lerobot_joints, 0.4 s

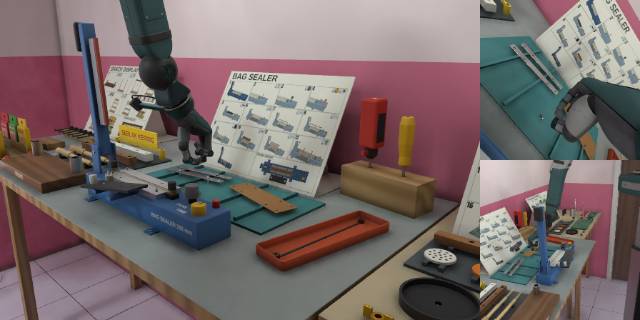R joints 50 81 87 -19 -11, 415 -412 875, -15 -1 -99, 75 -65 -10, 0, tips 18 39 106, 19 52 109, 7 44 68. Torso joints 934. Base. Camera -499 -459 1138, 96 -5 -26, -6 -100 -1
{"j1.pos": 50.1, "j2.pos": 81.1, "j3.pos": 86.8, "j4.pos": -19.5, "j5.pos": -11.4, "grip.pos": 0, "thumb_x.pos": 17.9, "thumb_y.pos": 39.2, "thumb_z.pos": 106.1, "index_x.pos": 18.9, "index_y.pos": 52.3, "index_z.pos": 108.6, "middle_x.pos": 6.5, "middle_y.pos": 43.5, "middle_z.pos": 68.4, "t1.pos": 933.8, "forward.pos": 0.0, "left.pos": 0.0, "turn_left.pos": 0.0}

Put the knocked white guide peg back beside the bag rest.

{"j1.pos": 50.1, "j2.pos": 81.1, "j3.pos": 86.8, "j4.pos": -19.4, "j5.pos": -11.5, "grip.pos": 67, "thumb_x.pos": 16.2, "thumb_y.pos": -8.2, "thumb_z.pos": 124.6, "index_x.pos": 15.1, "index_y.pos": 101.9, "index_z.pos": 125.1, "middle_x.pos": 6.5, "middle_y.pos": 43.5, "middle_z.pos": 74.8, "t1.pos": 933.7, "forward.pos": 0.0, "left.pos": 0.0, "turn_left.pos": 0.0}
